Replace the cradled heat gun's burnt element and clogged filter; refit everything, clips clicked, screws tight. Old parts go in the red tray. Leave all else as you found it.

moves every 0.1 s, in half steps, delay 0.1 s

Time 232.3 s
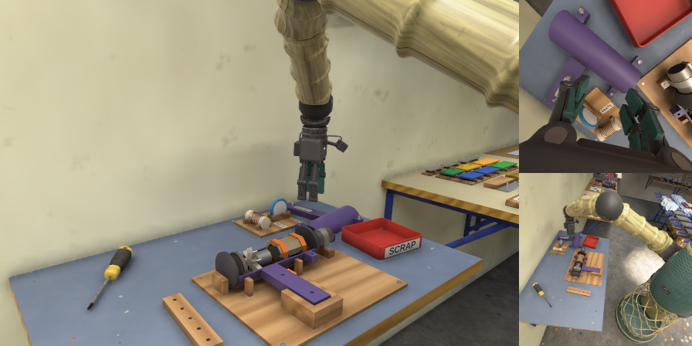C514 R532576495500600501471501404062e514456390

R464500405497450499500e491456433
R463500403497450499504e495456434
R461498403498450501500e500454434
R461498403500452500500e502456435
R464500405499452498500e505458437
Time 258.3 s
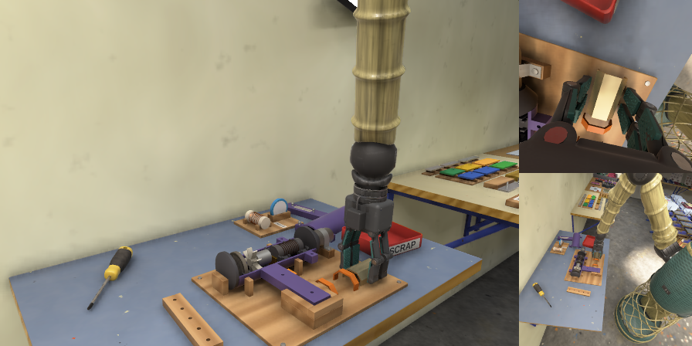C514 R553595432500600500562500422057e543425387

R499478498
R499464498
R497440499
R492424503501500497496
R474430509506500492500
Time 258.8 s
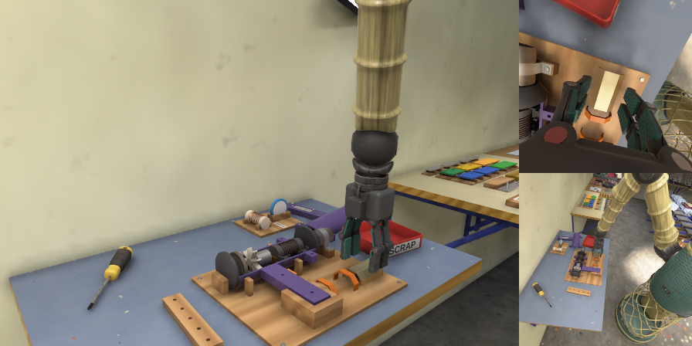C514 R553584433500600500562500422057e540420373

R450448516510500486491
R426474524516500479500
R409492531518500474494
R399500532520500474500
R405500530521500475500e404592416
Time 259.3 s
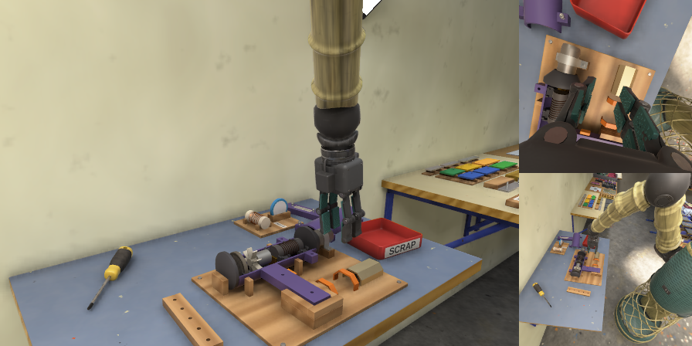C514 R536575439517598512562499422040e510437343

R443500518514500485500e470530470
R482498509e525474521
Re547450543
R503500501e550450546
Re550456544
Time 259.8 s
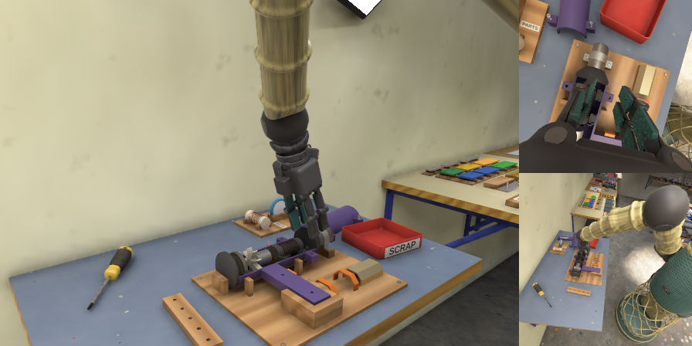C514 R526575442526595520562500421040e512435346

Re549462542
Re546466541
Re546468541
Re545470541
Re545474541
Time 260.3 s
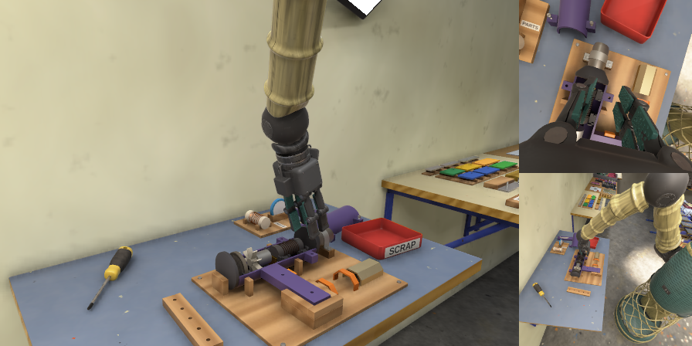C514 R526575442526595520562500422040e524426357

R494500502502500499495e534482535
R466502512507500491500e480516497
R441506519512500485500e433548469
R449518512510500488500e438548475
R478526504
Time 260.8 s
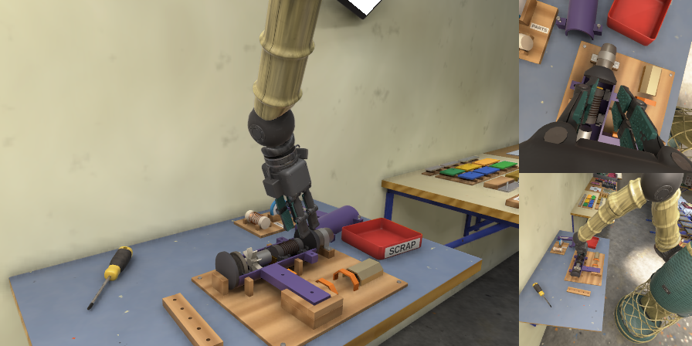C514 R517576445532591525562500422035e519431357

R503520501
R503506501500500500500
hold
hold
hold
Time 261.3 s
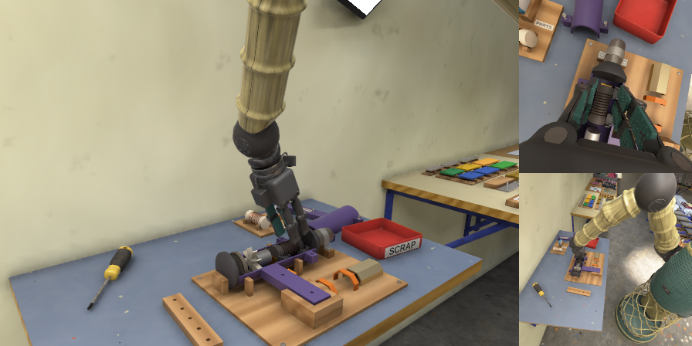C514 R516580445533591526562500421035e517433357

hold
hold
R499500498
hold
hold
